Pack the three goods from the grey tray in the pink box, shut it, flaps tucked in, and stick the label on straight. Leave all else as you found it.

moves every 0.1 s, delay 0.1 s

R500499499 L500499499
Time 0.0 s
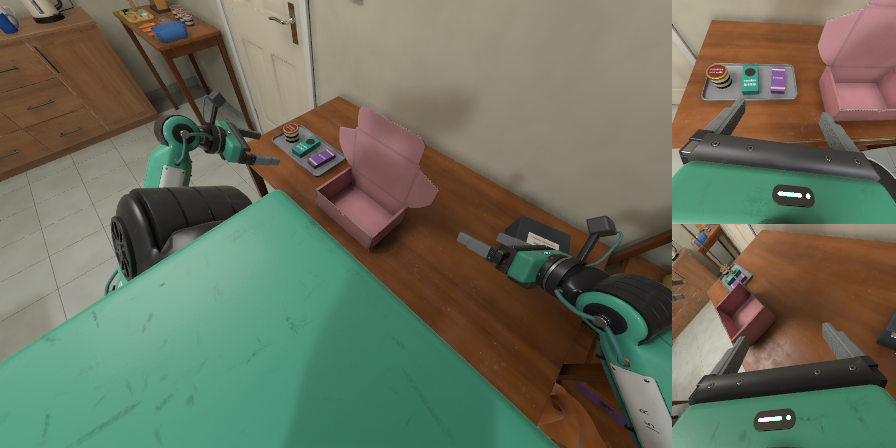C558 R577608309468553579593531517110e623619187 L452606381566557549555508417110e391628282 E547557

B499502500
B495508500
B489517499
B484525499
B479532499
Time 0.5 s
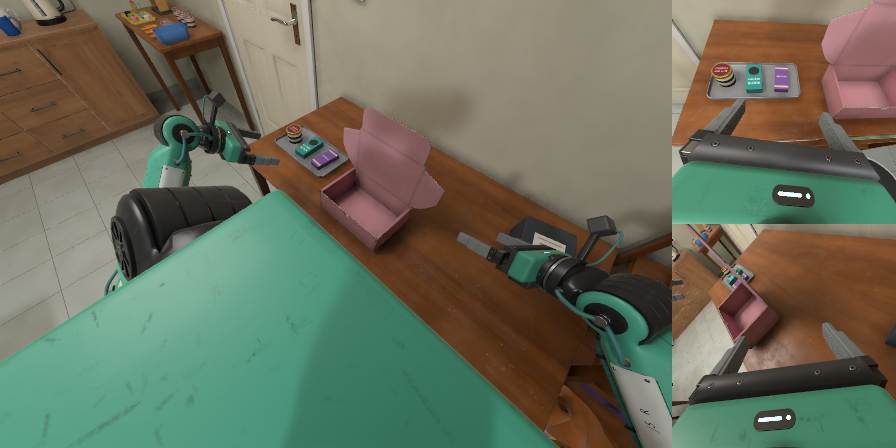C557 R577608309468553579593531517110e623619187 L451606381566557549555508417110e392628282 E547557

L498500500 B475539499
B471545499
B468549499
B466553498
B465555498
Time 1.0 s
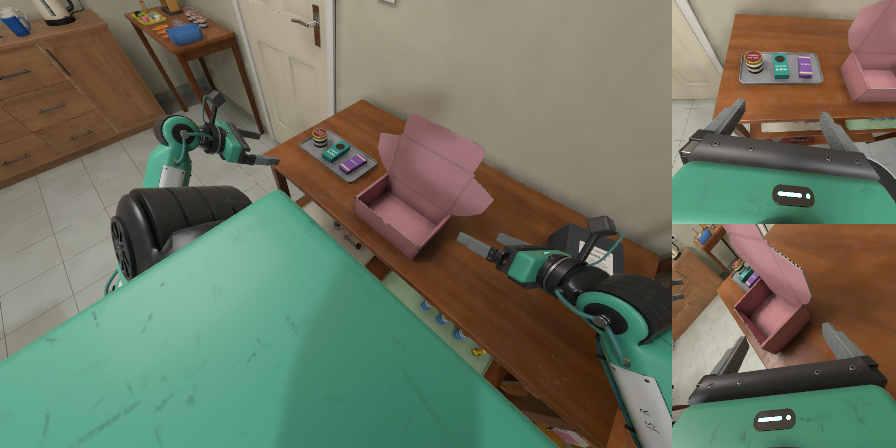C557 R577608309468553579593531517110e626619187 L452606381566557549555508417110e394628281 E547557

B465556498
B464557499
B465554499
B467552498
B470547498
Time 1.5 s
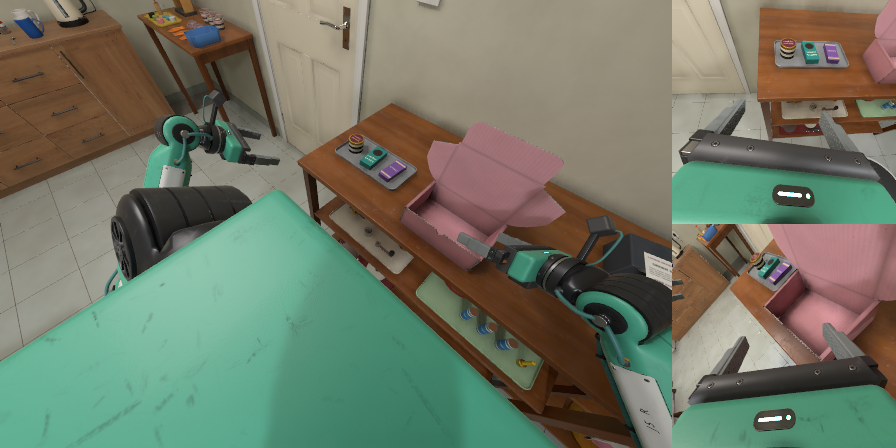C558 R578608309468553579593531517110e627619187 L452606381566557549555508417110e395628281 E547557

B473542499
B477535499
B481529499
B486522499
B491514500
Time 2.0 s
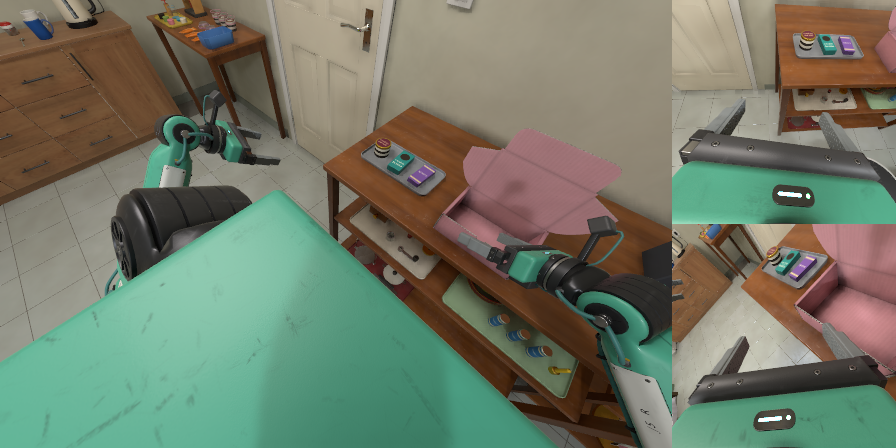C558 R578608309468553579594531517110e625619187 L452606381566557549555508417110e393628282 E547557

hold
hold
hold
hold
hold
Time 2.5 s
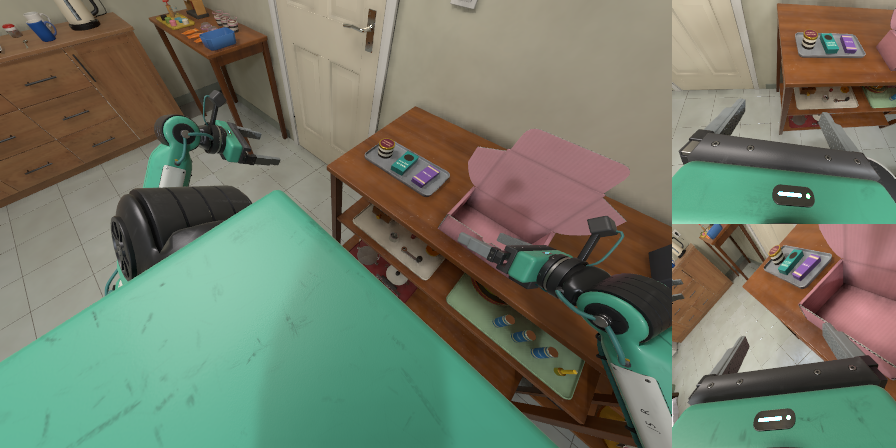C557 R577608310468553579593531517110e622619187 L452606381566557549555508417110e391628282 E547557

hold
hold
hold
hold
hold
Re502503502 Le498503504
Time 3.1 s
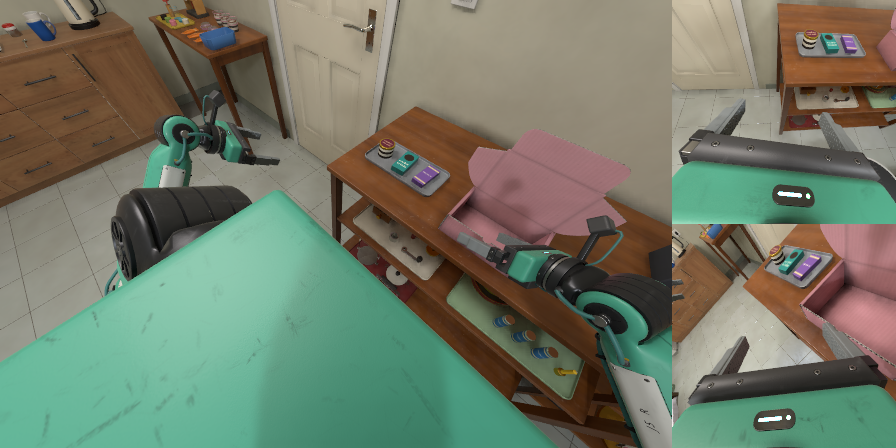C558 R577608310468553579593531517110e623619187 L452606381566557549555508417110e391628282 E547557

L500498499
R500498499e503505505 Le497506507
Re504507506 Le496507508
Re504508507 Le496508509
Re504508507 Le496508510
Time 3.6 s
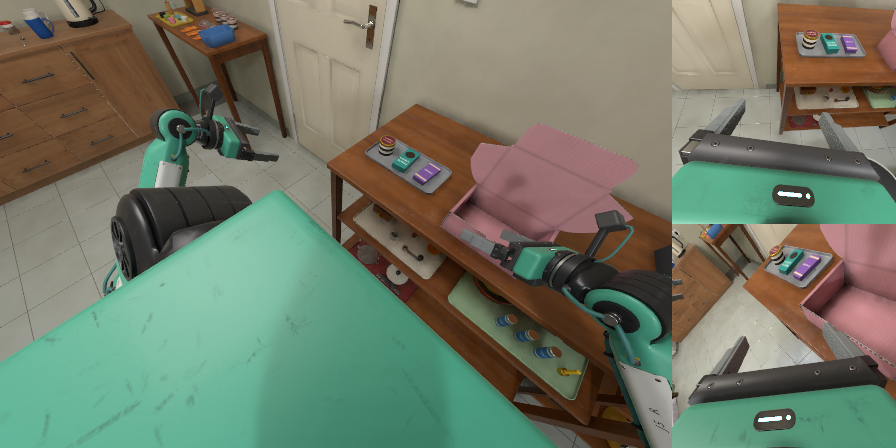C558 R578604310468553579593531517110e624618189 L452602381566557549555508417110e390627285 E547557

Re505509508 Le495509511
Re505510509 L499498499e494510512
R499498499e506510510 Le494511514
Re506510511 Le494511515
Re506510510 L500498499e494511515
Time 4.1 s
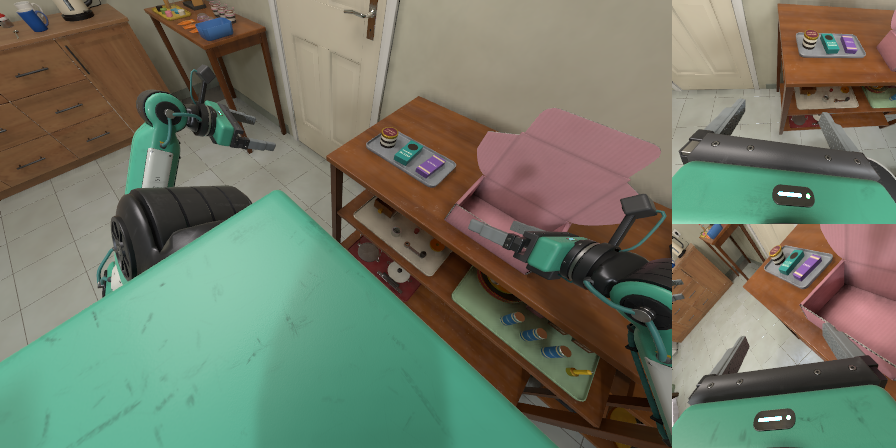C558 R577595309468553579593531517110e627614194 L452593381566557549555508417110e387623291 E547557

Re506510510 Le495510515
Re506510510 Le495510515
Re506510511 Le495510515
Re506509511 Le495510515
Re505509511 Le495509515
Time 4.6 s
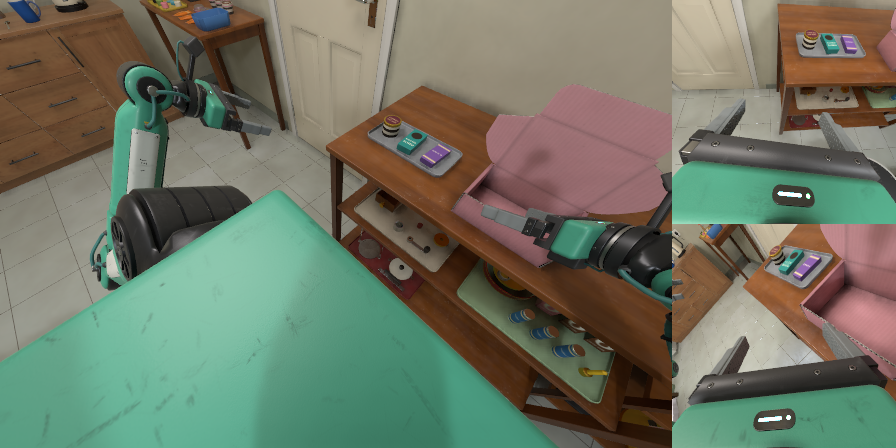C558 R577584309468553578593531517110e630609199 L452582381566557549555508417110e384618299 E547557

Re505509510 Le496509515
Re505508510 Le496509515
Re505508510 Le496508515
Re504508510 Le496507515
Re504507510 Le497508515
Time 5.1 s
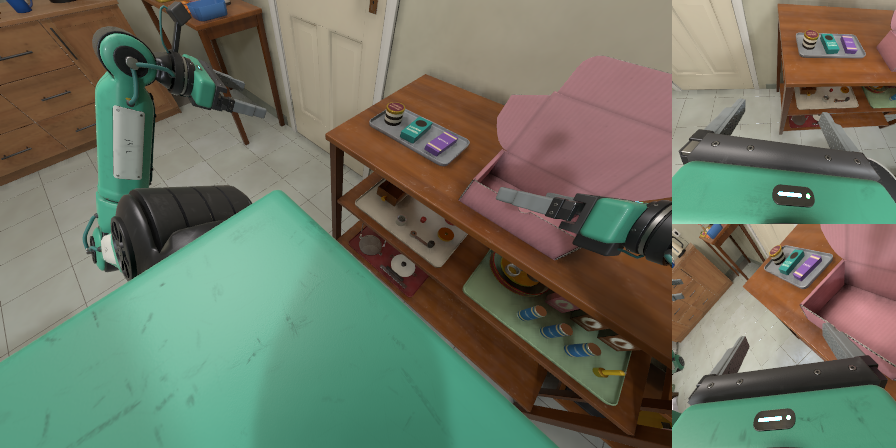C558 R577573309468553578593531517110e633602205 L452571381566557549555508417110e382612307 E547557

Re504507510 Le497507514
Re504507509 Le497507514
Re504507509 Le498507514
Re503506508 Le498506512
Re502504506 L500499498e499504509
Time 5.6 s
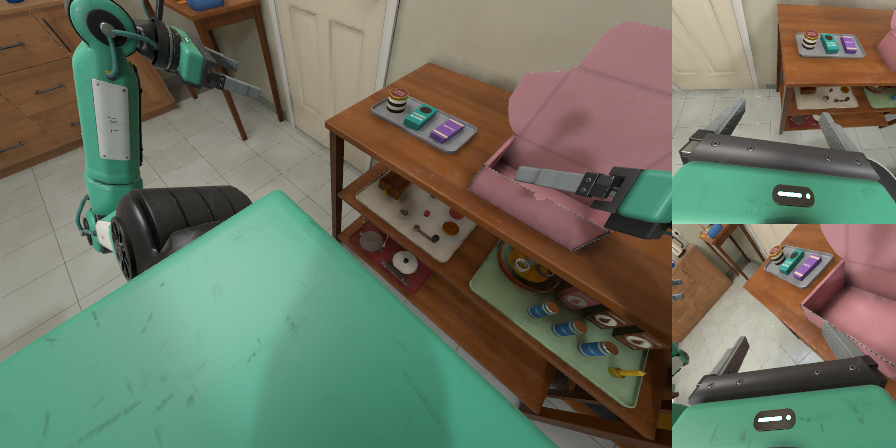C558 R577562309468553578593531517110e635595210 L452560381566557549555508417110e380605315 E547557

Re501504504 Le499503506
Re501503503 Le499503505
L500500499
R500500499
hold
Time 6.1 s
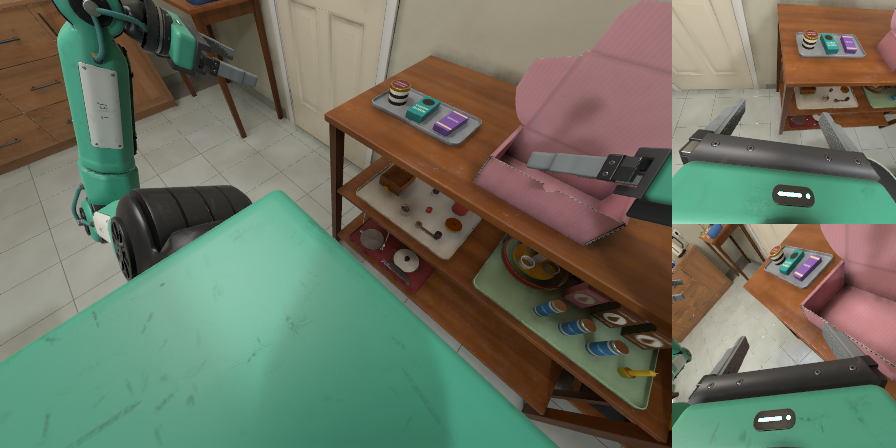C558 R577557309468553578593531517110e636591213 L452556381566557549555508417110e380602318 E547557

hold
hold
E488495
E462483
E429468
E401456
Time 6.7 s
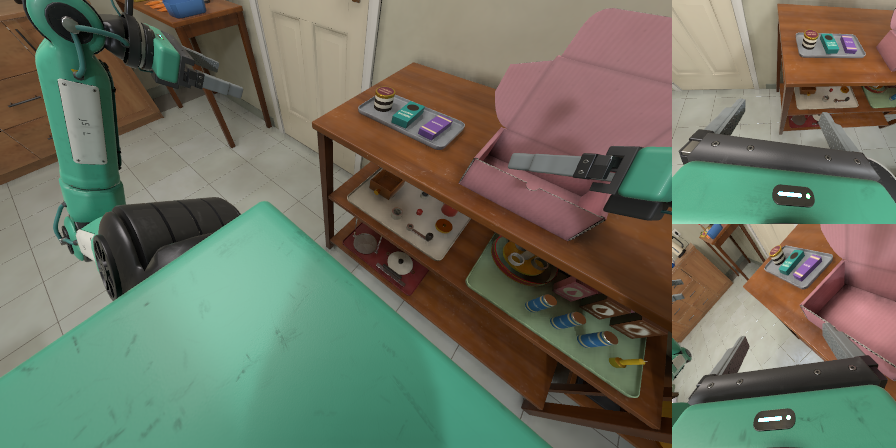C555 R570558316461553575592531526110e637592225 L438557375561557555562508422110e373603306 E541555

E388450
E394453
E418464
E452479
hold
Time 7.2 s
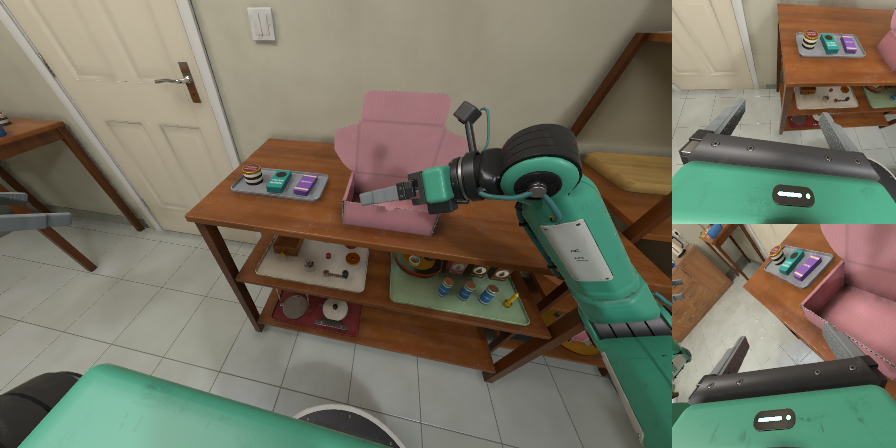C542 R517563337428553545566531569110e621597293 L373561322525557578593508465110e352608229 E511541

hold
hold
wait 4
L501498500
L501498501501500498500
L501498503501500496500e499503506
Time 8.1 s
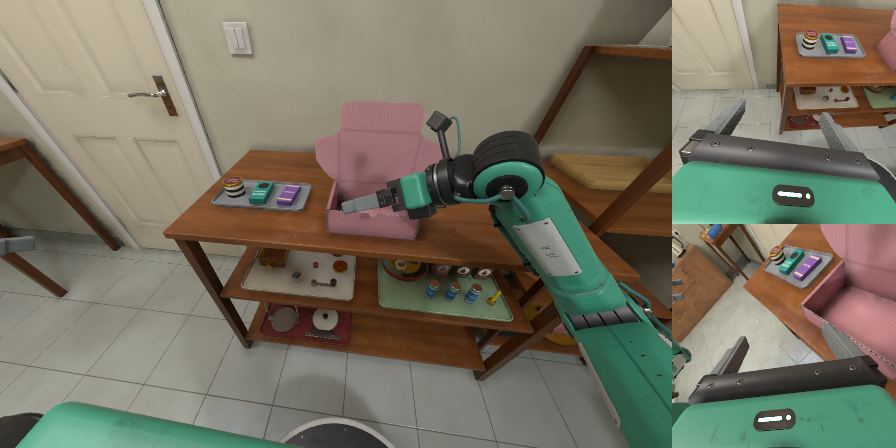C540 R512563338426553541562531572110e618598298 L369562316521557579595508469110e352608222 E508540

L501497505500499495500e498503509
L501496508500499493500e498502511
L502495510501499491500e500504512
L502495512501499489500e500504514
L502494514501500488500e500504516
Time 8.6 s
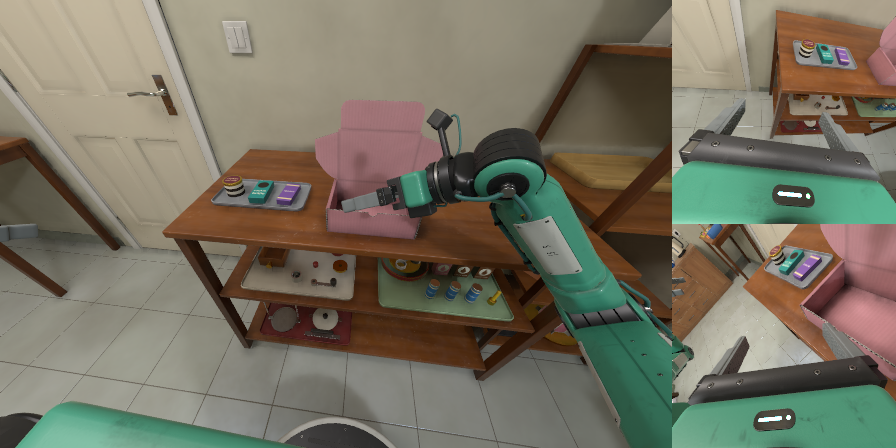C540 R512563338426553541562531572110e618597299 L369560320527554580596497471110e352609227 E508540

L502494516500500487500e499503518
L503493518500499487500e500504520
L504493520499499486500e500503522
L505493522499499485500e500502523
L506495523498500486500e501503524
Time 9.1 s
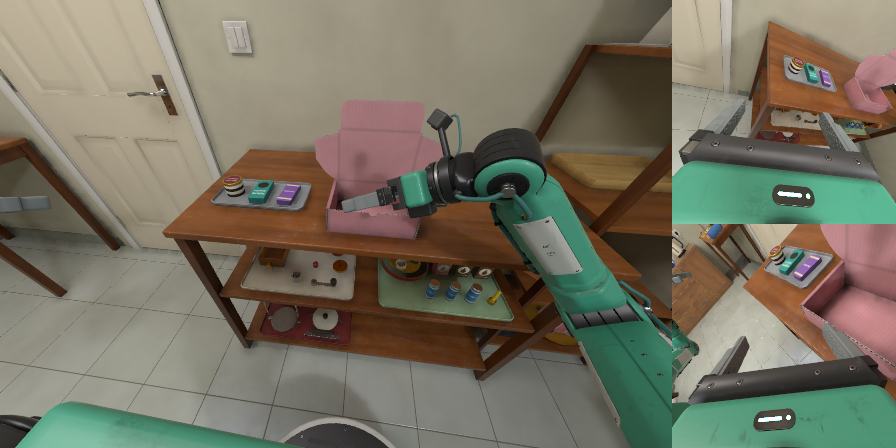C540 R512563338426553542562531572110e618597299 L371557330539546580592472472110e351611237 E508540

L508497525497501487500e502502525
L510498527497501488500e503502526
L513500528497501489500e504503527
L517503530496502490500e504502529
L520505531495502492500e505501530
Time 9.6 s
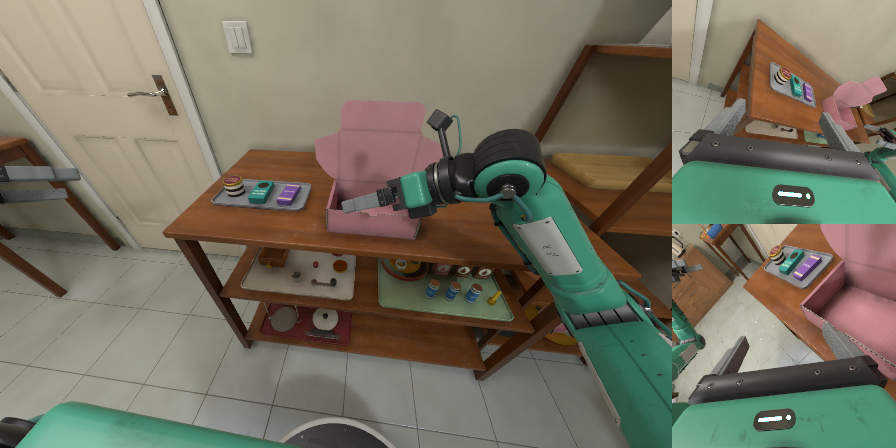C540 R512563338426553542563531572110e618597299 L375556345550539577581448473110e353612252 E508540

L523506531494502494500e506500531
L526506531494503495500e507498531
L529505532495503496500e507497531
L532505531494503497500e508495532
L533506529493503499500e508493531
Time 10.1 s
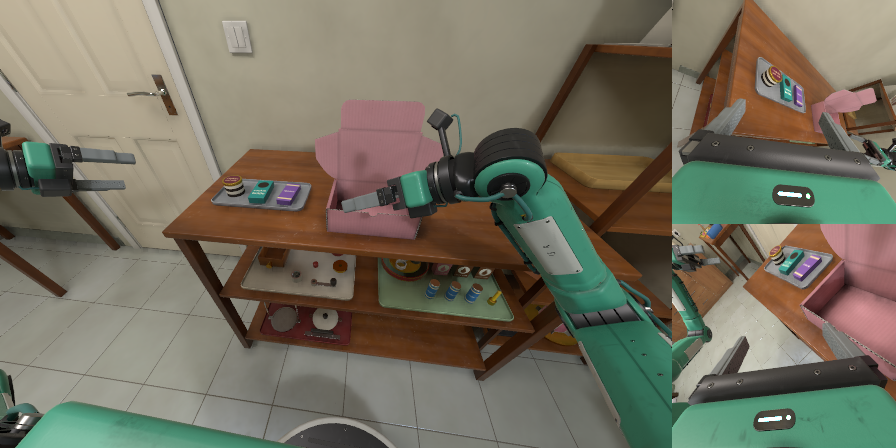C541 R512563337426553542563531572110e618597299 L389560363559541569573436476110e356611269 E508540

L536507528494503501500e509491532
L539510526494503503500e509491530
L540512524493504505500e510489531
L541513521493504507500
L540514518493504509500
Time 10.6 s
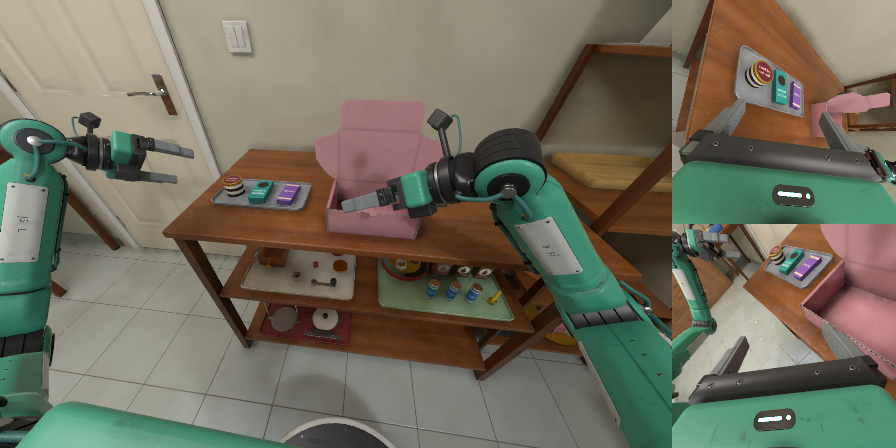C541 R512563337426553542563531572110e618597298 L408566379562552559573435480110e360605286 E508540

L538513515494503509500e510484527
L536513513495503510500e509482525
L532512511495503511500e509481524
L529511510496502512500e510480523
L526510509497501512500e509481520
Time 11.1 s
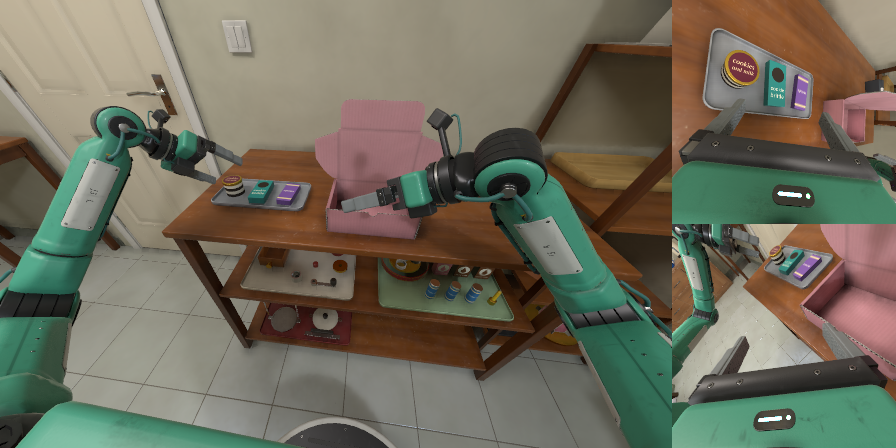C541 R512562337426553542563531572110e618597298 L429574388554570548583448482110e365595300 E508540

L522510507497501512500e508478519
L518509507497500512500e509480518
L514506507498499512500e508479516
L511506506499499512500e506478513
L508505505499499511500e506481511
